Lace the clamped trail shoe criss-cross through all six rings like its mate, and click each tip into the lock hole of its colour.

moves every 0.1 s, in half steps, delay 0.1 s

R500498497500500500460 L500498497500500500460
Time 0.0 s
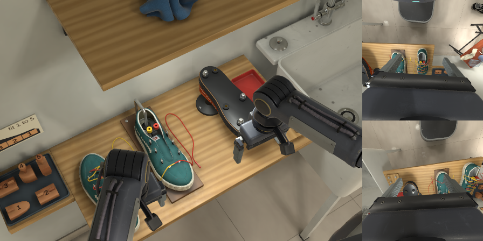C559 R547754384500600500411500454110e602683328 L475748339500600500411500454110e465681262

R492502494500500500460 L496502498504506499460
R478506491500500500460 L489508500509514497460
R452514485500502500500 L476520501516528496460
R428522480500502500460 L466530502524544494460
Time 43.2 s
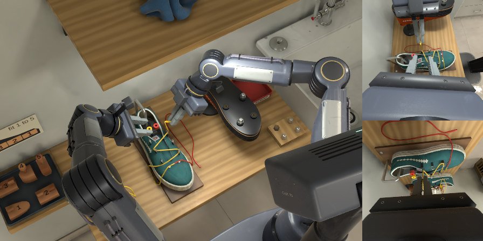C559 R493798430451582470551500414004e598744432 L478786420562570536543508410028e458700336

L526498519493486487500
L518504510497494494500
L515512507
L521520510
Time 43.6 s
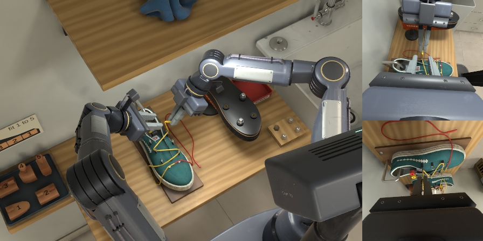C559 R493798430451582471551500414004e598744432 L483787425564566538551499414028e459702339

L522522512
L518516508
L508508503
L504502499
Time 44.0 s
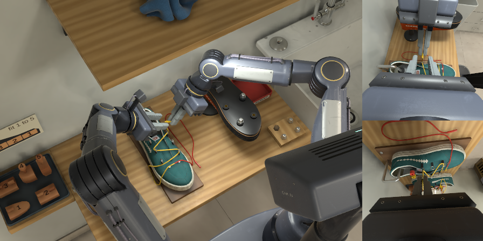C559 R493798430451582471551500414004e598744432 L487791427564566538551500414028e460704342

L501500499
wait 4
R499500496 L497498497
hold
R500498497
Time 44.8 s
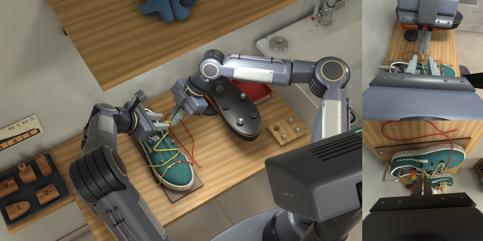C559 R493798430451582471551500414004e598744432 L488791427564566538551500414028e460704343

hold
hold
L504502499
L508506500
L514512503
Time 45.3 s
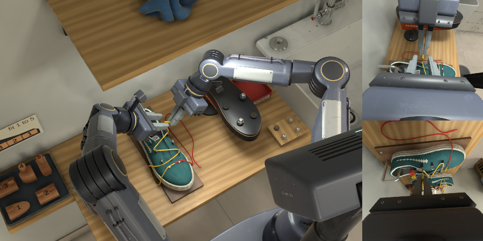C559 R493798430451582471551500414004e598744432 L487791427564566538551500414028e460704343

L515514505
L513510505
L508506503
hold
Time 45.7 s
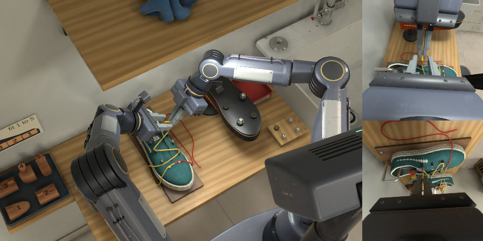C559 R493798430451582471551500414004e598744432 L490794428564566538551500414028e460706345

L501500499
L501498499500500500472
hold
hold
hold
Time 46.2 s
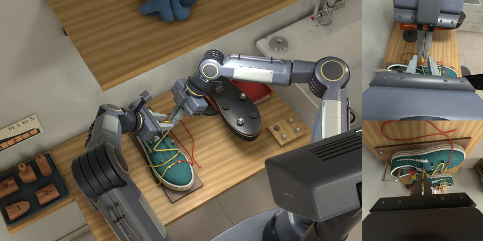C559 R493798430451582471551500414004e598744432 L491794429564566538551500414022e460706345

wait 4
R500500497500500500518
hold
hold
L500498497
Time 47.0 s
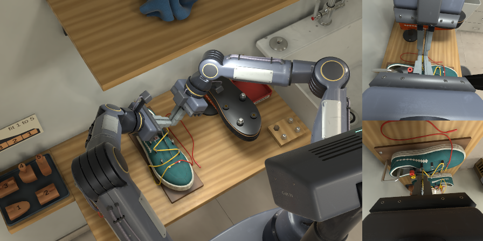C559 R493798430451582470552500414004e598744432 L491794429564566538551500414004e460706345

hold
hold
R504492502501498501500
R511484503503496503500
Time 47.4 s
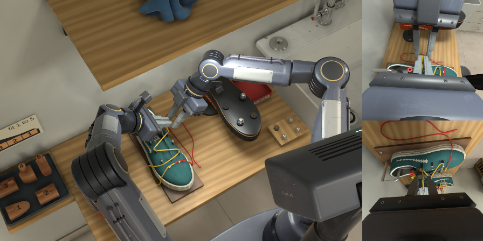C559 R493798430451582470552500414022e598744432 L491794429564566538551500414004e460706345

R528474506506490506500 L492496494
R545466507512480510500 L478490485500500503500
R561464509518468516500e560510490 L455482473497500506500
R571464507524458522500e571522488 L434474463494500508500
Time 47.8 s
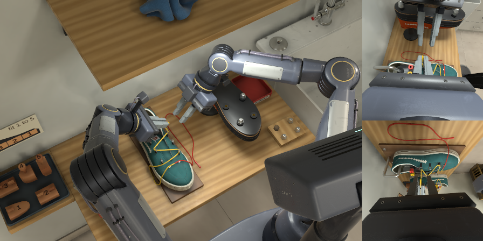C559 R500792432450581471561509421022e604743430 L487793427564567538551500414004e460705344

R573468507526454525500e571528485 L422470458496500510500
R573470505528452526500 L418466457496500510500
R572472503528452526500 L416460455494500508500
R566474500529452525500 L423450457
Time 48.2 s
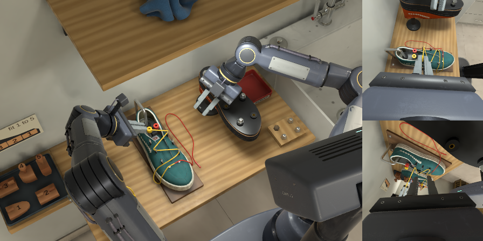C559 R516785434445578468579535449022e619748427 L471787419559573536552500414004e459701337

R561478500532452525500 L426440460498500504500
R557482496532454525500 L427434461
R555484494532454525500e540540481 L430428461
R554484496530454526500e537546481 L433430462
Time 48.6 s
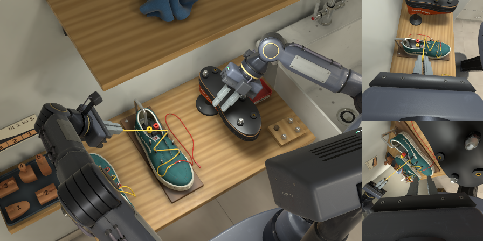C559 R529781434442575467581557488022e631754422 L455774411557575535552500414004e458697330

R551484496530456526500e532542484 L437436466
R551486496531458523500 L447448470
R543488495525464520500 L461462476
R530490496518474516500 L474472484
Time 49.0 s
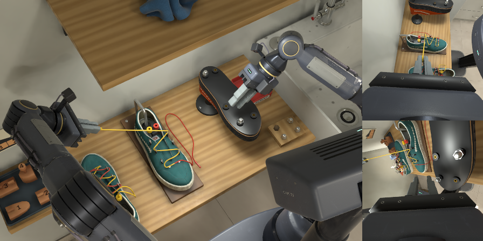C559 R540778433440572465567569526022e638762418 L443762405557574535552500414004e456696325

R516494496511486509500 L487492495497500503500
R506496497504494502500 L500514506494500508500
L511542517490500518500
L520570530482500531500
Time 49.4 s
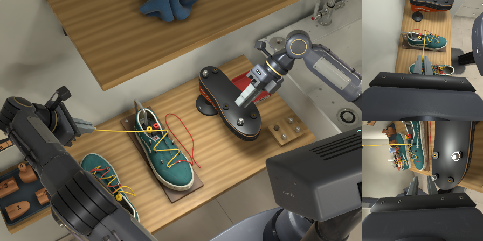C559 R543777433439571464561571537022e640765416 L441762405554578532552500414004e456696325

L526590539476500539500
L530600543475500543500
L536592543475500543500
L548584545476500542500
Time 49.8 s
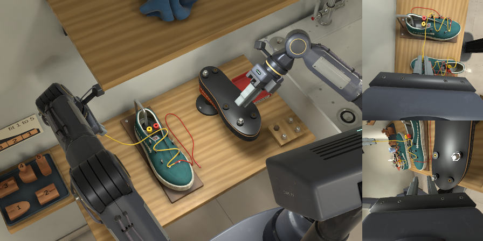C559 R543777433440571463561571537022e640765416 L447782413530594518551500414004e463697336

L561566547479500536500
L572550544482500531500
L580536540487500524500
L580528537493500515500
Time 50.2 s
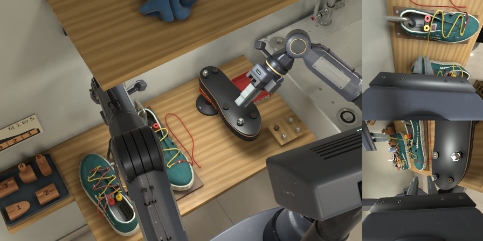C559 R543777433440571463561571536022e640765416 L460795423505600503551500414004e478702353

L571522534
L559520527499500501500
L538516516
L517514506
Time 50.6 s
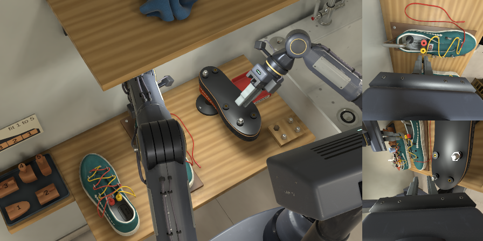C559 R543777433440571463561571536022e640765416 L475800430500600500551500414004e489706361

L506506500
L500502497
hold
hold
hold
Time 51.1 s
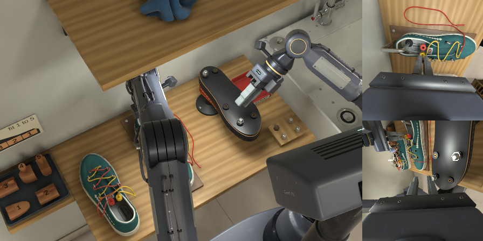C559 R543777433440571463561571536022e640765416 L476802431500600500551500414004e490708362

L500500497
L500502497
L500508497
L500510497
L500510497
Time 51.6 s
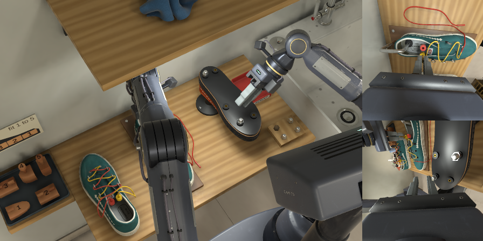C559 R543777433440571463561571536022e640765416 L476803431500600500551500414004e490708362

L499506499
hold
L500500497
hold
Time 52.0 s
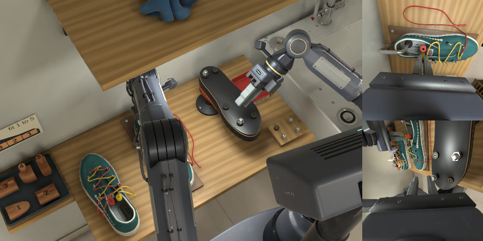C559 R543777433440571463561571536022e640765416 L476805431500600500551500414004e490709363

hold
L500502497
L500506497
L500512497
L500514497
L500516497
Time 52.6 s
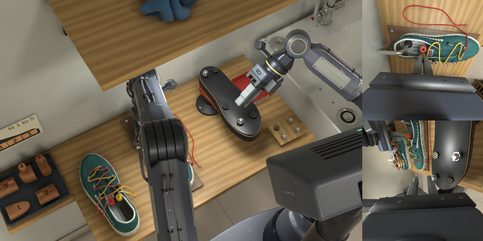C559 R543777433440571463561571536022e640765416 L476806431500600500551500414004e490709363

L500518497
L500518497
L500516497
L500510497
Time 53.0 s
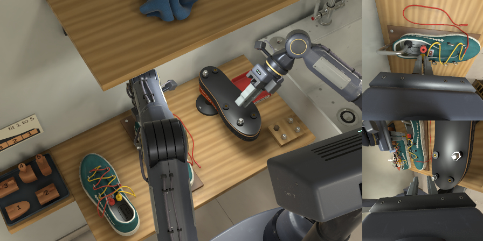C559 R543777433440571464561571536022e640765416 L476806431500600500551500414004e490710364

L500504497
L500502497
hold
hold
